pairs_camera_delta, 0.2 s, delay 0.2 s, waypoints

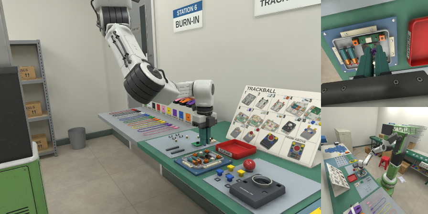R 189 146 983, 5 97 22, 86 -15 48, 10. Base. Camera 440, -5 -97 -22

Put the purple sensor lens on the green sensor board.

position x=-3 y=-17 z=+45 rotation rx=-0.3 ry=+0.4 rz=+0.3 grip=-3 | base forward=+0 left=+0 turn_left=+0.0
